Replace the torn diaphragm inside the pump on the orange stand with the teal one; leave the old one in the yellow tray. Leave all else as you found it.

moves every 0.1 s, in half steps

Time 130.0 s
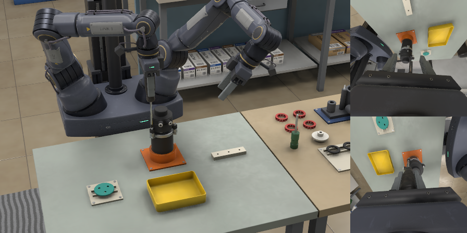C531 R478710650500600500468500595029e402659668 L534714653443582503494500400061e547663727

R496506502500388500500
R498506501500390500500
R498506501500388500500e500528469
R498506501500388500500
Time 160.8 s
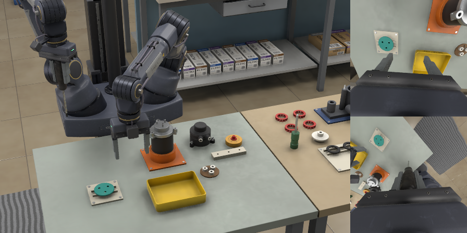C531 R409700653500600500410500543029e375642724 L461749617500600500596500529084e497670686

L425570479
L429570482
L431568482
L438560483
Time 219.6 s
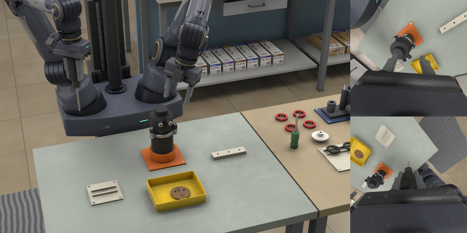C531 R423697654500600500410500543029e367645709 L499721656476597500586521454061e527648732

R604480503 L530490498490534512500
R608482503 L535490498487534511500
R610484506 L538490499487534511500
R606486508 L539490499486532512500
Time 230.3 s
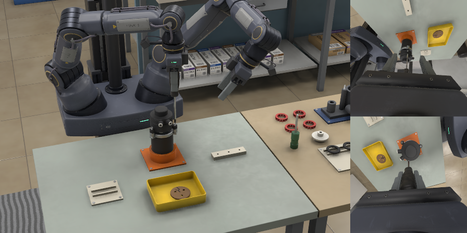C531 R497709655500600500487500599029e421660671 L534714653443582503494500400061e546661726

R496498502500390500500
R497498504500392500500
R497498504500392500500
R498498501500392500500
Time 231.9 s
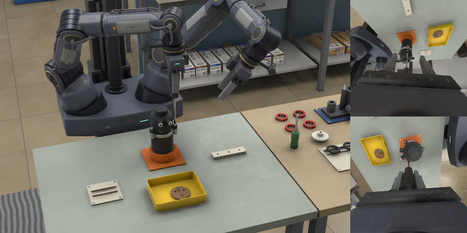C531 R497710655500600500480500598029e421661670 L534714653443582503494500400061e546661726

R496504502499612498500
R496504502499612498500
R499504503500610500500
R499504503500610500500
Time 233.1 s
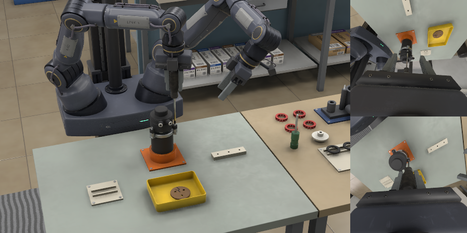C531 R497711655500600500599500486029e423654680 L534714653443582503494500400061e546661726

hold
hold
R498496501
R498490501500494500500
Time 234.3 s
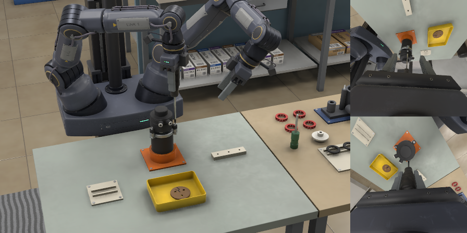C531 R497709655500600500537500593029e421658673 L534714653443582503494500400061e546661726

R496498502500392500500
R496500502500392500500e499520476
R497500504500390500500
R496498502500390500500
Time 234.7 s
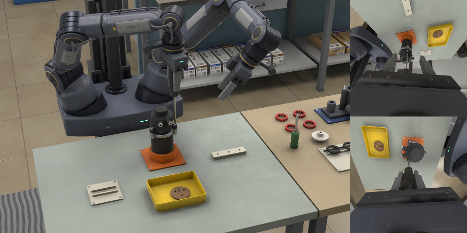C531 R497709655500600500458500591029e421662669 L534714653443582503494500400061e546661726

R498498501500392500500
R498498501499394498500
R496498502499394498500e499518480
R496500502498398501500
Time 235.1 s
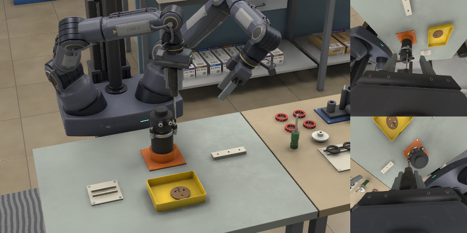C531 R497709655500600500403500523029e420665666 L534714653443582503494500400061e546661726

R496508502500436500500
R498514501500484500500
R496510502500542500500
R498506501500586500500
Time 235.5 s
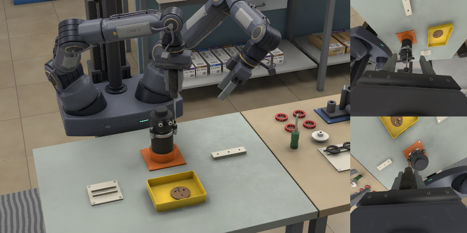C531 R497711655500600500404500527029e421666665 L534714653443582503494500400061e546661726

R498506501500606500500
R498506501500610500500e499488512
R499506503500610500500
R496506502499612498500
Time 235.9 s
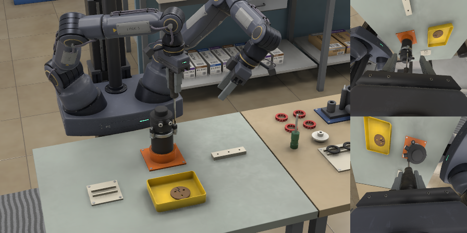C531 R497711655500600500452500588029e421662668 L534714653443582503494500400061e546661726

R496506502499612498500
R498506501500610500500
R498506501500612500500e507492514
R498506501500612500500
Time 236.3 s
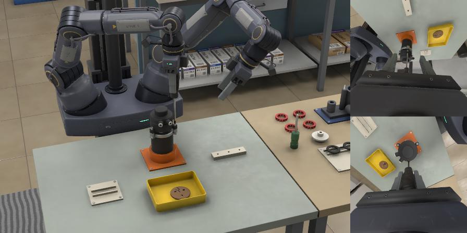C531 R497711655500600500521500598029e421659672 L534714653443582503494500400061e546661726

R498506501500610500500
R498506501500610500500
R498506501499612498500
R496506502499610498500
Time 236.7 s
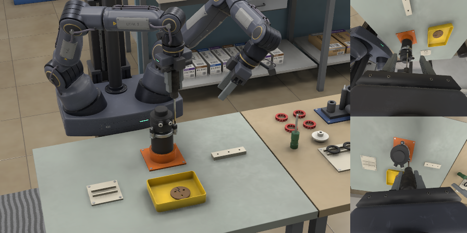C531 R497711655500600500590500543029e422656676 L534714653443582503494500400061e546661726

R498506501499612498500
R498504501500602500500e506494513
R498496501500564500500
R498488501500516500500
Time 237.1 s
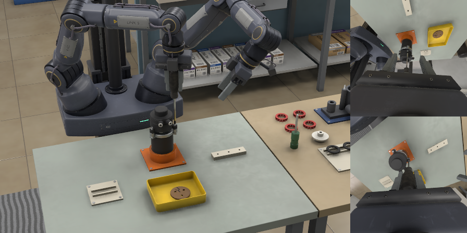C531 R497710655500600500599500487029e423655680 L534714653443582503494500400061e546661726

R496488502499462498500
R497494504499416498500
R496496502500396500500
R496498502500392500500
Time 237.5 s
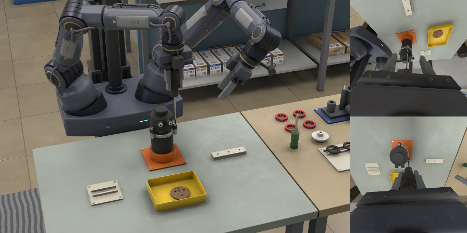C531 R497709655500600500588500547029e422656678 L534714653443582503494500400061e546661726

R496498502500392500500
R496498502498394501500e499516476
R498498501498390501500
R498500501500390500500
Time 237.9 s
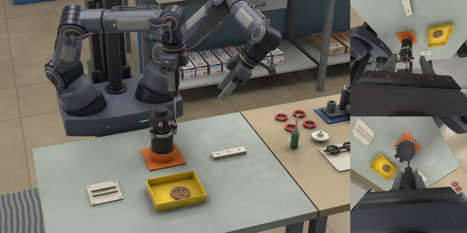C531 R497709655500600499538501593029e421658673 L534714653443582503494500400061e546661726

R498498501500390500500
R496498502500392500500
R496498502500390500500
R496500502500394500500e500518478
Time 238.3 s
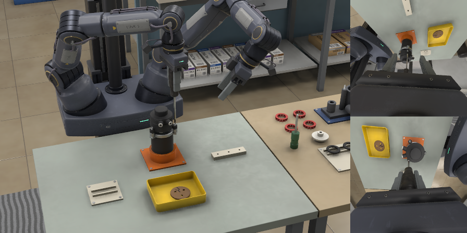C531 R497709655500600500449500586029e421661670 L534714653443582503494500400061e546661726

R497498504500394500500
R496498502500394500500
R498498501500394500500
R498500501500398500500
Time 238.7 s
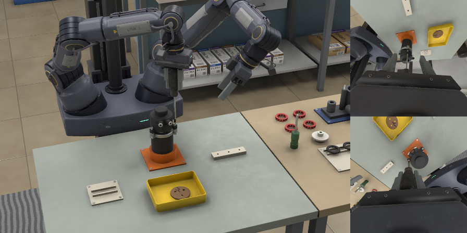C531 R497709655500600500403500524029e421664666 L534714653443582503494500400061e546661726

R496508502499438498500e499516485
R496514502499484498500
R496510502500542500500
R499504503500586500500
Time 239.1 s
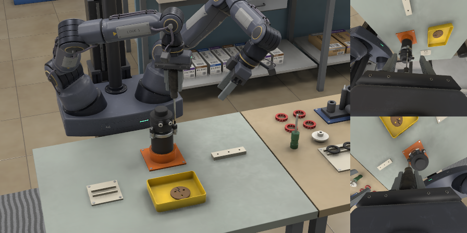C531 R497711655500600500404500527029e420666664 L534714653443582503494500400061e546661726

R499504503500606500500
R498504501500610500500
R498504501500610500500e501490511
R496504502500610500500
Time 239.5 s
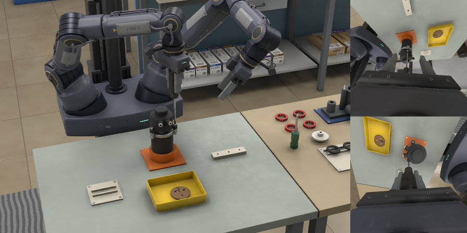C531 R497711655500600500452500588029e421662668 L534714653443582503494500400061e546661726

R496504502499610498500
R498504501500610500500
R498504501500612500500
R499504503500612500500
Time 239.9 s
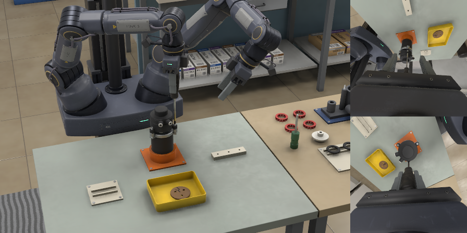C531 R497711655500600500531500595029e421659672 L534714653443582503494500400061e546661726

R497504504499610498500
R498504501499610498500e503492514
R498504501500610500500
R498504501502612499500
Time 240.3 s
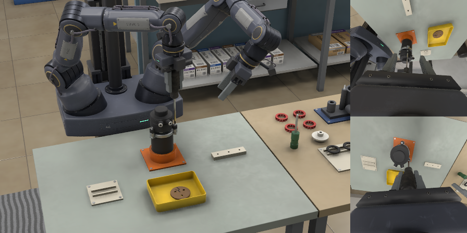C531 R497711655500600500585500552029e422657676 L534714653443582503494500400061e546662726

R498504501499610498500
R496504502499602498500
R498504501499566498500
R498504501500528500500
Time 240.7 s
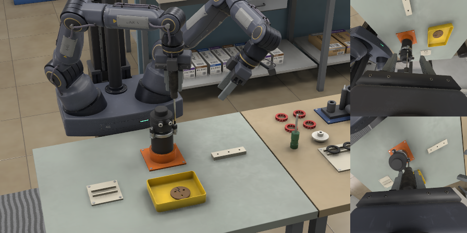C531 R497711655500600500599500487029e423654680 L534714653443582503494500400061e546662726

hold
hold
R496496502
R496490502499494498500
R496488502499456498500
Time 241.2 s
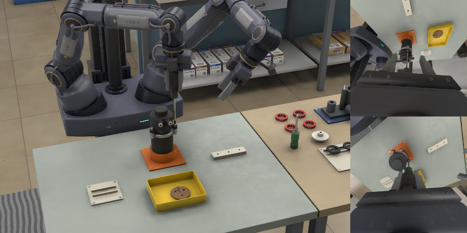C531 R497710655500600500599500486029e423654680 L534714653443582503494500400061e546662726

R496492502500416500500
R498498501500396500500e498514474
R498498501500392500500
R496498502498392501500
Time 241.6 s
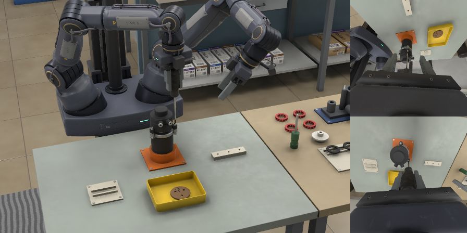C531 R497709655500600500589500547029e422656676 L534714653443582503494500400061e546661726

R497498504498392501500
R497500504500394500500
R497500499500394500500
R497498499500392500500e499518476
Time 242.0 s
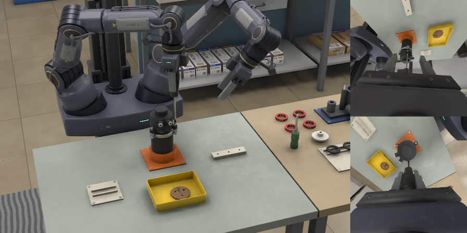C531 R497709655500600500517500599029e421659673 L534714653443582503494500400061e546661726

R496498502500392500500
R497498504500392500500
R496498502498392501500
R498498501500392500500
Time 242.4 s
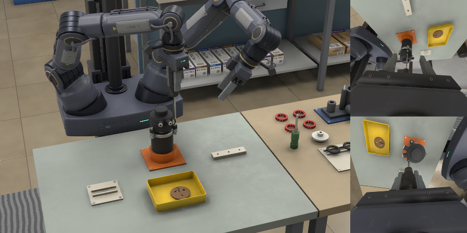C531 R497709655500600499440500580029e421662669 L534714653443582503494500400061e546661726

R496500502500394500500e500522478
R496498502500392500500
R496500502500400500500
R499506503500438500500
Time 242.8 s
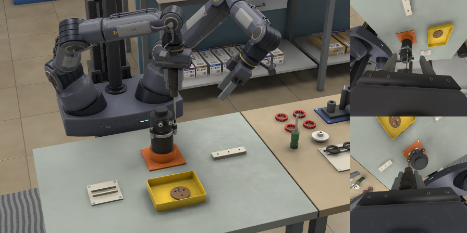C531 R497709655500600500403500523029e421666665 L534714653443582503494500400061e546661726

R498514501499484498500
R496510502499540498500
R496506502500586500500
R498506501500604500500e501490511
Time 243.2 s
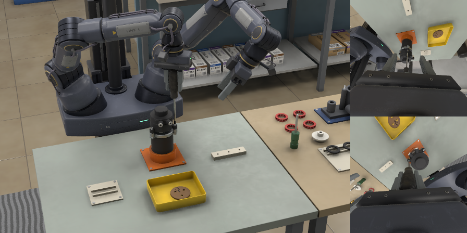C531 R497711655500600500407501536029e420664666 L534714653443582503494500400061e546661726

R498506501500610500500
R498506501500610500500
R498506501500610500500
R498506501500610500500
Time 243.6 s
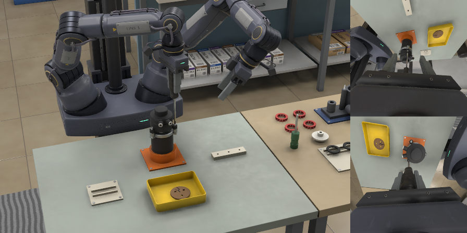C531 R497711655500600500452500588029e421661669 L534714653443582503494500400061e546661726

R498506501500612500500
R496506502499610498500e500490513
R496506502499612498500
R498506501500610500500
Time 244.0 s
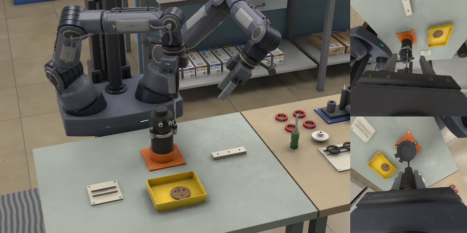C531 R497711655500600500540500591029e421658673 L534714653443582503494500400061e546662726

R498506501500610500500
R498506501500610500500
R498506501499610498500
R498506501499608498500
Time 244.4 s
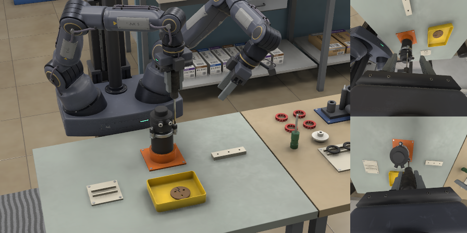C531 R497711655500600500594500535029e422656678 L534714653443582503494500400061e546662726

R498504501499606498500
R498496501500568500500e503496505
R498488501500518500500
R496488502499460498500
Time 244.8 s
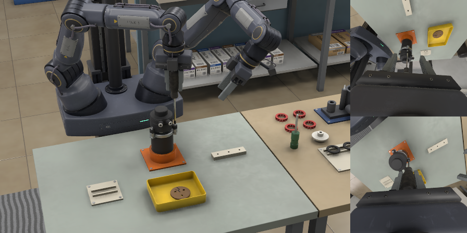C531 R497710655499600500599501488029e423655680 L534714653443582503494500400061e546661726

R496492502499416498500
R496496502500396500500
R496498502500392500500
R496500502500392500500
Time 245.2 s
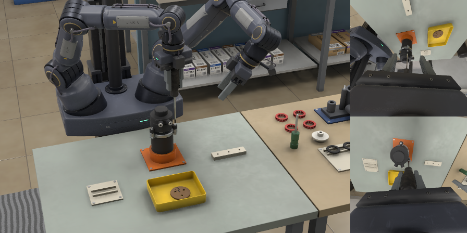C531 R497709655500600500583500556029e422656677 L534714653443582503494500400061e546661726

R496500502500394500500
R499498503500394500500e500518478
R499498503498390501500
R496498502498392501500
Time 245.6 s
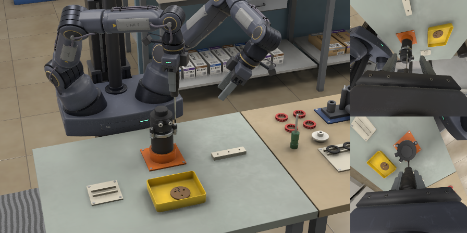C531 R497709655500600500518500598029e421659673 L534714653443582503494500400061e546661726

R496498502500392500500
R496498502500390500500
R498498501500392500500e500520478
R498498501500394500500
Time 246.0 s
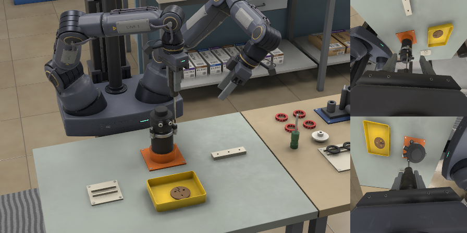C531 R497709655500600500441500581029e421662669 L534714653443582503494500400061e546661726

R496500502500392500500
R496498502500392500500
R496500502500398500500
R496508502500436500500
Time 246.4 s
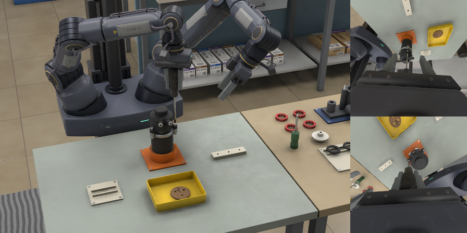C531 R497709655500600500401500514029e421665665 L534714653443582503494500400061e546661726

R496514502499486498500
R496510502499542498500e501500497
R498504501500586500500e503494505
R498504501500604500500
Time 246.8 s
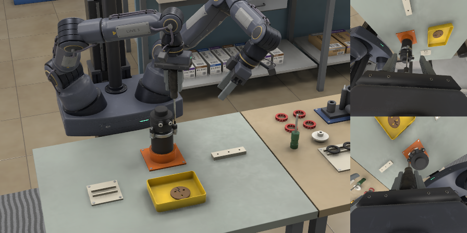C531 R497711655500600500406501535029e420665665 L534714653443582503494500400061e546661726

R498504501500610500500
R498504501500610500500
R498504501500612500500
R498504501500610500500e503490514
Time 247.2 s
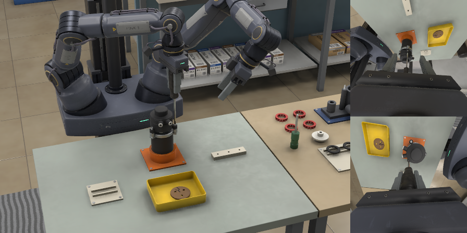C531 R497711655500600500461500592029e421661670 L534714653443582503494500400061e546661726

R498504501500610500500
R498504501500610500500
R496504502499612498500
R497504504499610498500
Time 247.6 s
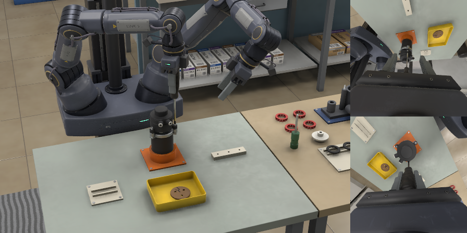C531 R497711655500600500540500592029e421658674 L534714653443582503494500400061e546661726

R498504501500610500500
R498504501500612500500e507494514
R498504501500610500500
R498504501499610498500
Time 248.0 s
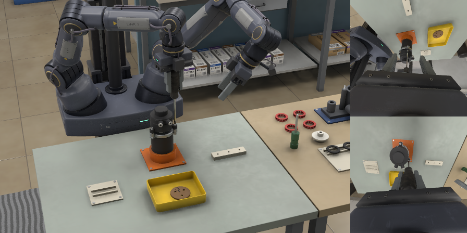C531 R497711655500600500594500534029e422656677 L534714653443582503494500400061e546662726

R498504501499604498500
R498504501499568498500
hold
R498504501
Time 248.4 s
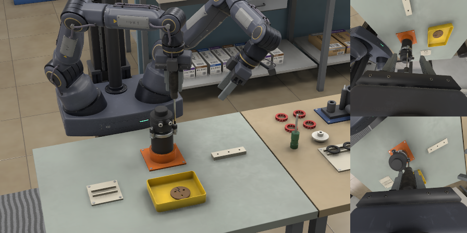C531 R497711655500600500599500486029e423654680 L534714653443582503494500400061e546661726

hold
R498502501
R498496501500502500500
R498490501500494500500
R496488502499456498500
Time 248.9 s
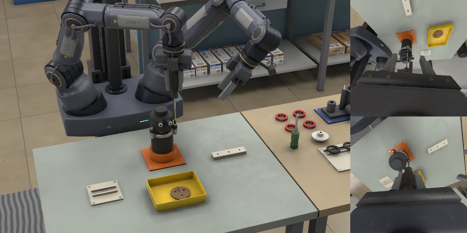C531 R497710655499600500599501488029e423654680 L534714653443582503494500400061e546662726

R496492502499416498500
R496496502500396500500
R498498501500390500500e498516474
R498498501500392500500
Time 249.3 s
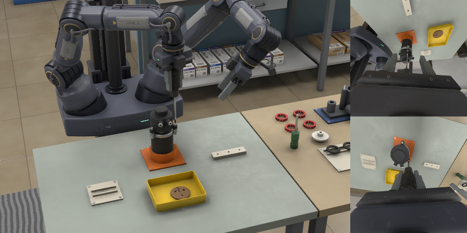C531 R497709655500600500577500563029e422656677 L534714653443582503494500400061e546661726

R496500502500392500500
R496500502498392501500
R496498502498390501500
R497498504500392500500
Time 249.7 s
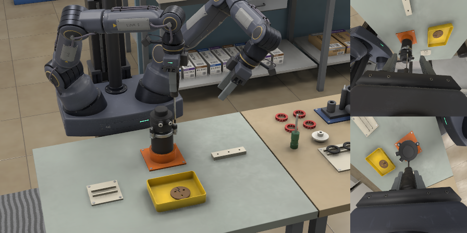C531 R497709655500600499507501600029e421659673 L534714653443582503494500400061e546661726

R496498502500390500500e498518474
R498498501500392500500
R498498501500392500500
R496500502500394500500
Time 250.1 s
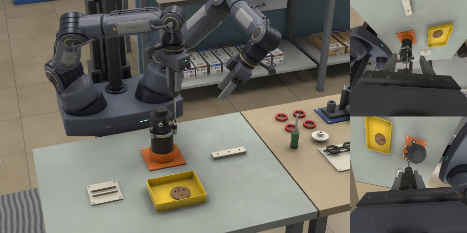C531 R497709655500600500433500574029e421662668 L534714653443582503494500400061e546661726

R496500502500392500500
R496498502500392500500
R498498501499398498500e502520481
R496506502499438498500
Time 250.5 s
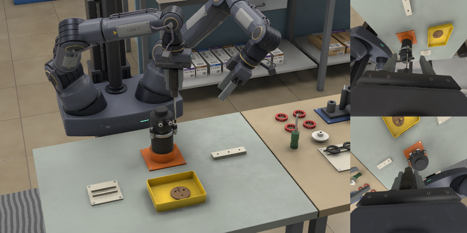C531 R497710655501600500400501508029e421665665 L534714653443582503494500400061e546661726

R496514502500486500500
R497510504500542500500
R499506503500586500500
R498506501500606500500
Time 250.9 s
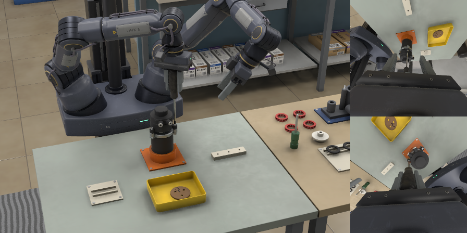C531 R497711655500600499411500545029e420664666 L534714653443582503494500400061e546661726

R498506501500610500500e502488513
R498506501500610500500
R498506501500608500500
R498506501500610500500
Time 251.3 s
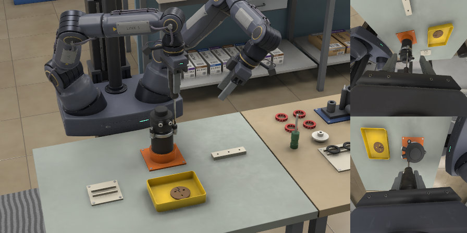C531 R497711655500600500461500592029e421661669 L534714653443582503494500400061e546661726

R498506501499610498500
R496506502499612498500
R498506501500610500500e502492513
R498506501500610500500
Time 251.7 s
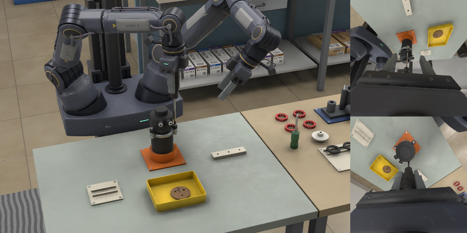C531 R497711655500600500549500587029e421658673 L534714653443582503494500400061e546661726

R498504501500610500500
R498504501499610498500
R498504501499610498500
R498504501499614498500
